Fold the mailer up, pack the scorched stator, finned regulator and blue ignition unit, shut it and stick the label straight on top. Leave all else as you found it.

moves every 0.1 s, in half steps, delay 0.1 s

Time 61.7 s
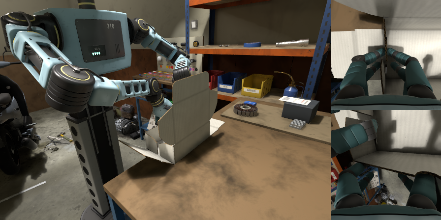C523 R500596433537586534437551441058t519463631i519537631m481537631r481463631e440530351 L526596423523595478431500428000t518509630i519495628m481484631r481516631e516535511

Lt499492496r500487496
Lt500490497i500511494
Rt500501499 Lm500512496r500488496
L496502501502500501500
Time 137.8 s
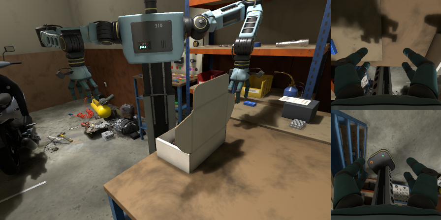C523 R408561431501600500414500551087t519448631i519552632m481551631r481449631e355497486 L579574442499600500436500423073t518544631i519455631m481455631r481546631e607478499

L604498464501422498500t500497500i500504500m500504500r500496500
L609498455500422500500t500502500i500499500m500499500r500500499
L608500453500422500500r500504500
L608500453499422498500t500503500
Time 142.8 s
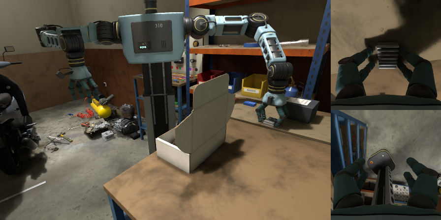C523 R408561431500600500414500551087t519448631i519552632m481551631r481449631e355497486 L611599428500600500560500420052t518533631i519465631m481466631r481535631e609499490

Lt500501500i500509500m500508500r500494500
Lt500482496i500519493m500520493r500479493
Lt500468489i500537481m500538480r500459480
Lt500462483i500548467m500549466r500447466
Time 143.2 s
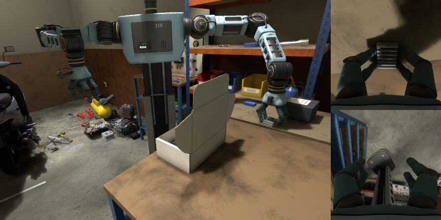C523 R408561431500600500414500551087t519448631i519552632m481551631r481449631e355497486 L611599428500600500560500420040t518531631i519475632m481475632r481530632e609499490

Li500548467m500549466r500449467
L499490502t500466485
L499476502
L499446502
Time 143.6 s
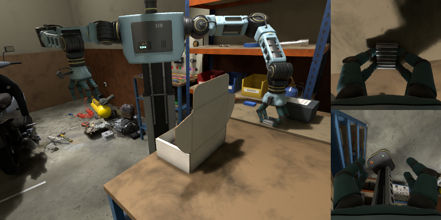C523 R408561431500600500414500551087t519448631i519552632m481551631r481449631e355497486 L611599428500600500560500420037t518528630i519475631m481475631r481528631e609499490

L499408502
L486384506e495426530
L463380514e491422537
L431404523e489434536
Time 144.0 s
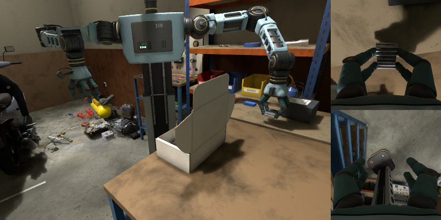C523 R408561431500600500414500551087t519448631i519552632m481551631r481449631e355497486 L611586428500600500560500420037t518528630i519475631m481475631r481528631e609490493

L400440535500498500500
L379470542502496501500
L371488543501494502500
L370496539501494502500
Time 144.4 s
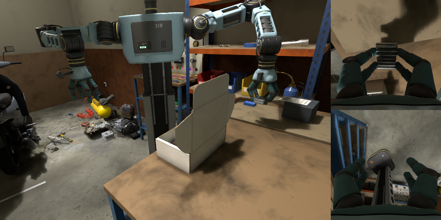C523 R408561431500600500414500551087t519448631i519552632m481551631r481449631e355497486 L596574433501600500560499420037t518528630i519475631m481475631r481528631e607480498

L373500529499492502500
L374500509
L375502484499492502500
L374502467
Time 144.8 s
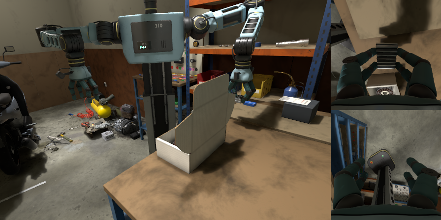C523 R408561431500600500414500551087t519448631i519552632m481551631r481449631e355497486 L575573437501600500563499423037t518528630i519475631m481475631r481528631e608482496

L373504463499492502500
L379506456499492502500e468678418
L388506440500492500500
L396506421500494500500
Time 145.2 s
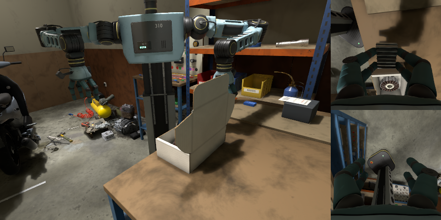C523 R408561431500600500414500550087t519448631i519552632m481551631r481449631e355497486 L554574431500600500567500425037t518528630i519475631m481475631r481528631e608509484

L400506408500494500500
L402506402500494500500
L404506401498494501500
L404506401498494501500
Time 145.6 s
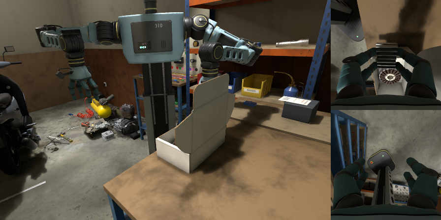C523 R408561431500600500414500551087t519448631i519552632m481551631r481449631e355497486 L537576417500600501570501428037t518528630i519475631m481475631r481528631e593531466

L406508401
L406508401498496501500
L406508401
L424504419
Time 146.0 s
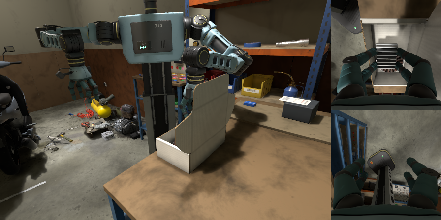C523 R408561431500600500414500551087t519448631i519552632m481551631r481449631e355497486 L522577402500600501572501430037t518528630i519475631m481475631r481528631e575536450

L454502451
hold
hold
hold
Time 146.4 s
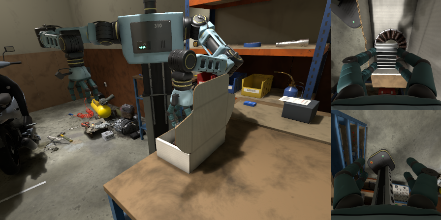C523 R408561431501600500414500551087t519448631i519552632m481551631r481449631e355497486 L510578389500600501572501431037t518528630i519475631m481475631r481528631e564535442

hold
hold
hold
L502500501
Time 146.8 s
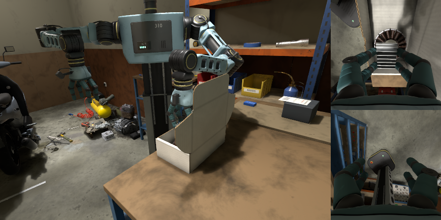C523 R408561431501600500414500551087t519448631i519552632m481551631r481449631e355497486 L510578389500600500572500431037t518528630i519475631m481475631r481528631e564535442

L504500501
hold
L504500501
hold
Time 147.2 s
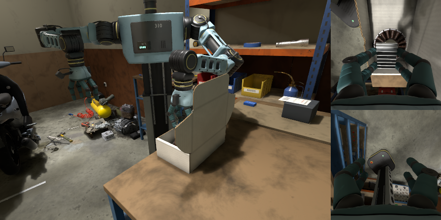C523 R408561431501600500414500551087t519448631i519552632m481551631r481449631e355497486 L510578389500600500572500431037t518528630i519475631m481475631r481528631e564535443

hold
hold
L506512502
L508530500
L509560498
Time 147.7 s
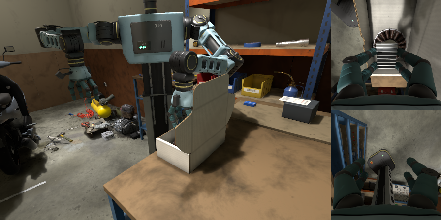C523 R408561431501600500414500551087t519448631i519552632m481551631r481449631e355497486 L511579388500600500572500431037t518528630i519475631m481475631r481528631e564535443

L506580500
L504572501
L501550502
L501522502
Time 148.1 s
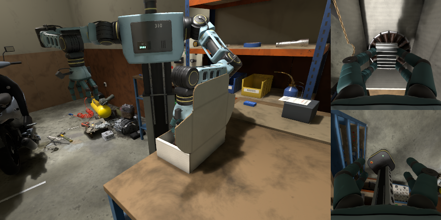C523 R408561431501600500414500551087t519448631i519552632m481551631r481449631e355497486 L512591388500600501572501431037t518528630i519475631m481475631r481528631e563538445

hold
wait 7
Lt500482495i500529488m500529488r500471489
Lt500501500i500501500m500501500r500501500
Lt500502500i500498500m500498500r500502500
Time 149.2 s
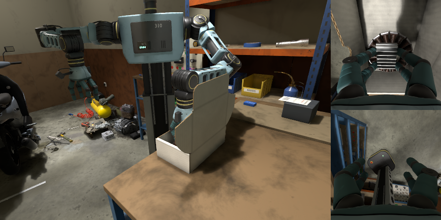C523 R408561431501600500414500551087t519448631i519552632m481551631r481449631e355497486 L512593388500600500572500431037t518528630i519475631m481475631r481528631e563539445

Lt500504500i500496500m500496500r500504500
Lt500507501i500490500m500490500r500506500
Lt500508501i500490500m500489500r500506500
Lt500503501i500493500m500493500r500504500
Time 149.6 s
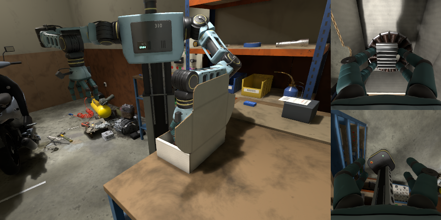C523 R408561431501600500414500551087t519448631i519552632m481551631r481449631e355497486 L512593388500600500572500431044t518532630i519471631m481471631r481532631e563539445

Li500497500m500498500
L501492502
L501482502
L503458505
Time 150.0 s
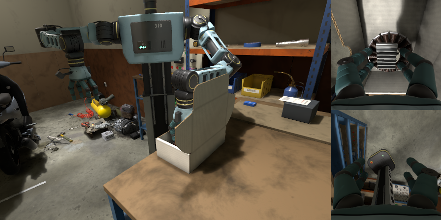C523 R408561431501600500414500551087t519448631i519552632m481551631r481449631e355497486 L512593388500600500572500431057t518536631i519464631m481463631r481536631e563539445

L505428510
L514410523
L530410540
L550430558501508498500e567474520
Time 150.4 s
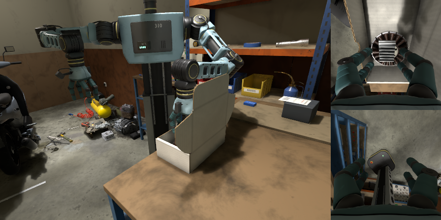C523 R408561431501600500414500551087t519448631i519552632m481551631r481449631e355497486 L512583389499600500572500431057t518536631i519464631m481464631r481536631e566536444

L566456574501522498500e585472536
L576480583502540499500
L579494586502560501500
L580498588502574501500
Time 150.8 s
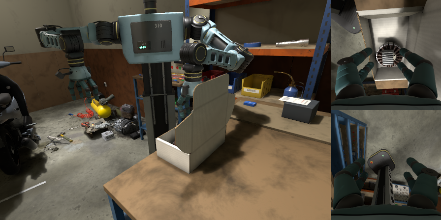C523 R408561431501600500414501551087t519448631i519552632m481551631r481449631e355497486 L521574400500600499565499424057t518536631i519464631m481464631r481536631e579532450

L580500588502582499500
L580500588502584499500
L578500588502584499500
L578500588502586499500
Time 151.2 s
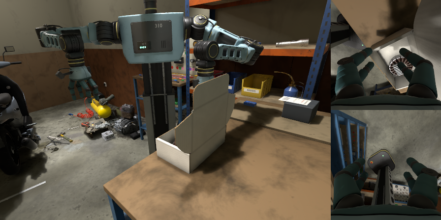C523 R408561431501600500414500551087t519448631i519552632m481551631r481449631e355497486 L535574414500600499526499403057t518536631i519464631m481464631r481536631e594526463

L580500588502586499500
L584498577502586499500
L588496555502584501500
L579484529502584501500
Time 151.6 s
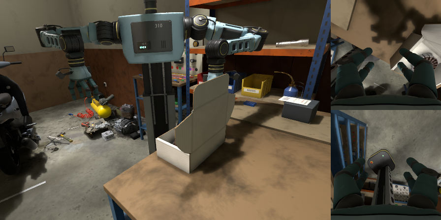C523 R408561431501600500414500551087t519448631i519552632m481551631r481449631e355497486 L547574427500600499482499402057t518536631i519464631m481464631r481536631e606512479

L560462507502584501500
L524440495500584500500
L483428493500584500500
L466438496501568498500
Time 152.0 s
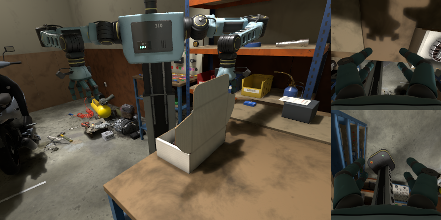C523 R408561431501600500414500551087t519448631i519552632m481551631r481449631e355497486 L559568431500600500433500426057t518536631i519464631m481464631r481536631e609500488

L471462500501542498500
hold
hold
hold
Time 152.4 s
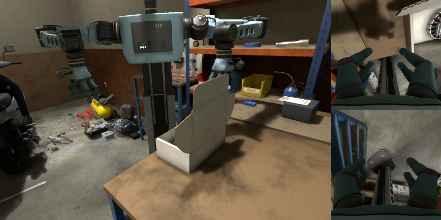C523 R408561431501600500414500551087t519448631i519552632m481551631r481449631e355497486 L555561431500600500413500450057t518536631i519464631m481464631r481536631e609502485

hold
hold
hold
L498500501
hold
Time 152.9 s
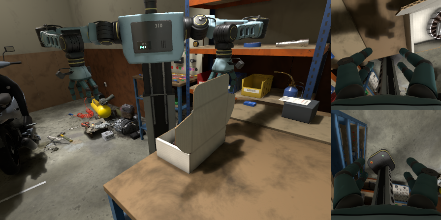C523 R408561431501600500414500551087t519448631i519552632m481551631r481449631e355497486 L555561431500600500413500450057t518536631i519464631m481464631r481536631e609502485

hold
hold
B501498503
B505492513
B511484527
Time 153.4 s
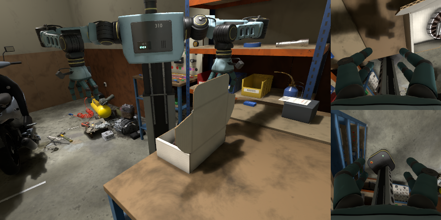C523 R408561431500600500414500550087t519448631i519552632m481551631r481449631e355497485 L555561431500600500414500450057t518536631i519464631m481464631r481536631e608503484

B517476542
B523469554
B527464564
B531460571
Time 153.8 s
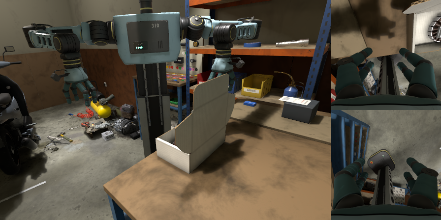C523 R409560417500600500409500541087t519448631i519552632m481551631r481449631e350497465 L555561433500600500420500440057t518536631i519464631m481464631r481536631e602503492

B532458575
B533457576
B532459574
B530461570
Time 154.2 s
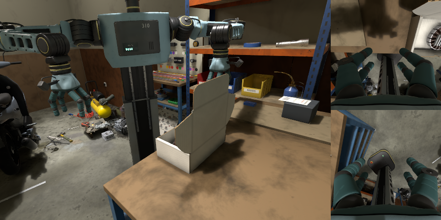C523 R414561390500600500402500520087t519448631i519552632m481551631r481449631e346497424 L553561436500600500434500425057t518536631i519464631m481464631r481536631e587503504

B526465562
B521471552
B516478539
B510486525
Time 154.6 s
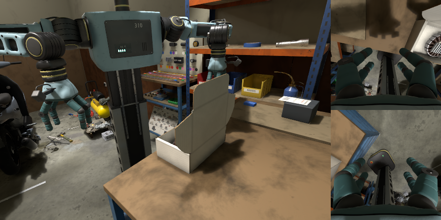C523 R423561367500600501400500502087t519448631i519552632m481551631r481449631e350497389 L551561438500600500449501414057t518536631i519464631m481464631r481536631e572502512

hold
hold
hold
L519506512t500503500i500497500m500497500r500503500 B500499501
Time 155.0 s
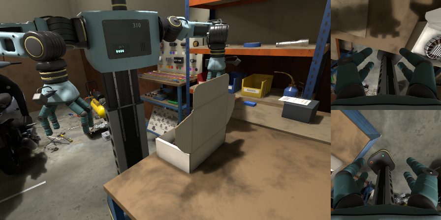C523 R426561362500600501400500497087t519448631i519552632m481551631r481449631e352497381 L551561439500600500453500412057t518536631i519464631m481464631r481536631e568502514

L537512517
L546516528
L543516540
L538516547
